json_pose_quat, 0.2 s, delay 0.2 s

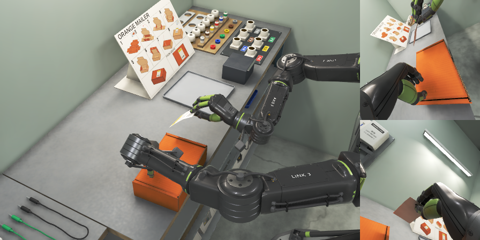R 568 51 1014, 88 1 -47, 47 -6 88, 0, tips 16 42 123, 21 53 125, 4 52 125, -12 48 121, -27 50 109. L 609 265 930, -1 0 -100, -38 92 1, 26, tips 15 -27 124, 21 -67 125, 4 -68 125, -12 -68 122, -27 -70 109. Base. Camera 194 876 1797, 34 -66 -67, -89 -46 0
{"right": {"position": [0.568, 0.051, 1.014], "rotation": [0.350, 0.623, 0.590, 0.376], "gripper": 0.000, "thumb": [0.016, 0.042, 0.123], "index": [0.021, 0.053, 0.125], "middle": [0.004, 0.052, 0.125], "ring": [-0.012, 0.048, 0.121], "little": [-0.027, 0.050, 0.109]}, "left": {"position": [0.609, 0.265, 0.930], "rotation": [0.003, 0.195, -0.981, -0.002], "gripper": 0.026, "thumb": [0.015, -0.027, 0.124], "index": [0.021, -0.067, 0.125], "middle": [0.004, -0.068, 0.125], "ring": [-0.012, -0.068, 0.122], "little": [-0.027, -0.070, 0.109]}, "base": [0.000, 0.000, 0.000]}

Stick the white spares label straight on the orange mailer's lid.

{"right": {"position": [0.571, 0.152, 1.007], "rotation": [0.349, 0.622, 0.591, 0.377], "thumb": [0.017, 0.054, 0.118], "index": [0.021, 0.045, 0.122], "middle": [0.005, 0.047, 0.123], "ring": [-0.012, 0.047, 0.120]}, "left": {"position": [0.609, 0.265, 0.931], "thumb": [0.015, -0.026, 0.124], "ring": [-0.012, -0.067, 0.122], "little": [-0.027, -0.069, 0.109]}}
